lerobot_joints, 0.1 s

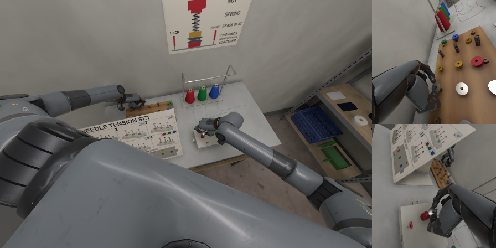R joints 32 36 -69 106 49 -47 -12, 420 40 81, 0 -1 -100, 16 99 -1, 8, tips 17 28 108, 25 61 109, 6 44 67, -13 42 59. L joints 7 75 -41 80 113 -23 -49, 462 512 35, 0 0 -100, -92 40 0, 9, tips 17 -28 108, 25 -62 109, 6 -44 72, -13 -40 64. Torso joints 856. Base. Head 22 62. Camera 110 25 742, 44 17 -88, 37 -93 0
{"right_j1.pos": 31.6, "right_j2.pos": 36.2, "right_j3.pos": -68.6, "right_j4.pos": 106.3, "right_j5.pos": 49.1, "right_j6.pos": -47.0, "right_j7.pos": -12.3, "right_grip.pos": 8, "right_thumb_x.pos": 17.1, "right_thumb_y.pos": 28.2, "right_thumb_z.pos": 107.8, "right_index_x.pos": 25.2, "right_index_y.pos": 61.0, "right_index_z.pos": 109.1, "right_middle_x.pos": 5.6, "right_middle_y.pos": 44.2, "right_middle_z.pos": 67.0, "right_ring_x.pos": -13.4, "right_ring_y.pos": 41.6, "right_ring_z.pos": 58.9, "left_j1.pos": 7.3, "left_j2.pos": 75.1, "left_j3.pos": -41.4, "left_j4.pos": 79.9, "left_j5.pos": 112.9, "left_j6.pos": -23.3, "left_j7.pos": -49.4, "left_grip.pos": 9, "left_thumb_x.pos": 17.1, "left_thumb_y.pos": -27.7, "left_thumb_z.pos": 107.5, "left_index_x.pos": 25.3, "left_index_y.pos": -62.2, "left_index_z.pos": 108.8, "left_middle_x.pos": 5.6, "left_middle_y.pos": -43.9, "left_middle_z.pos": 71.8, "left_ring_x.pos": -13.2, "left_ring_y.pos": -40.2, "left_ring_z.pos": 64.2, "t1.pos": 856.1, "forward.pos": 0.0, "left.pos": 0.0, "turn_left.pos": 0.0, "pan.pos": 21.7, "tilt.pos": 62.0}

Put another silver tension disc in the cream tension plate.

{"right_j1.pos": 30.8, "right_j2.pos": 34.9, "right_j3.pos": -69.6, "right_j4.pos": 103.2, "right_j5.pos": 48.8, "right_j6.pos": -44.9, "right_j7.pos": -13.8, "right_grip.pos": 0, "right_thumb_x.pos": 18.1, "right_thumb_y.pos": 30.6, "right_thumb_z.pos": 106.4, "right_index_x.pos": 25.2, "right_index_y.pos": 57.8, "right_index_z.pos": 107.4, "right_middle_x.pos": 5.6, "right_middle_y.pos": 44.2, "right_middle_z.pos": 66.9, "right_ring_x.pos": -13.2, "right_ring_y.pos": 41.5, "right_ring_z.pos": 59.3, "left_j1.pos": 8.4, "left_j2.pos": 80.3, "left_j3.pos": -42.9, "left_j4.pos": 84.7, "left_j5.pos": 112.3, "left_j6.pos": -25.3, "left_j7.pos": -41.3, "left_grip.pos": 0, "left_thumb_x.pos": 18.1, "left_thumb_y.pos": -30.4, "left_thumb_z.pos": 106.6, "left_index_x.pos": 25.3, "left_index_y.pos": -57.4, "left_index_z.pos": 107.0, "left_middle_x.pos": 5.6, "left_middle_y.pos": -43.9, "left_middle_z.pos": 68.8, "left_ring_x.pos": -13.2, "left_ring_y.pos": -40.2, "left_ring_z.pos": 61.2, "t1.pos": 856.2, "forward.pos": 0.0, "left.pos": 0.0, "turn_left.pos": 0.0, "pan.pos": 21.7, "tilt.pos": 62.0}
